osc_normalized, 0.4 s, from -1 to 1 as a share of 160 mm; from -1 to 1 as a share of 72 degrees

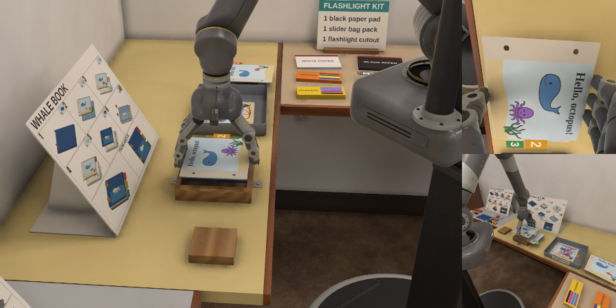R 344 378 85, 1 1 -100, 66 75 2, 146, tips 0 -86 177, 30 84 179, 0 84 179, -30 83 178. Base. Camera -636 1039 804, 69 -50 -52, -59 -81 -1

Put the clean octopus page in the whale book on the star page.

[0.228, -0.171, -0.066, 0.000, 0.000, 0.000, -0.73, 0.000, 0.000, 0.000, 0.000, 0.000, 0.000, 0.000, 0.000, 0.000, 0.000, 0.000, 0.000, 0.000, 0.000, 0.000]
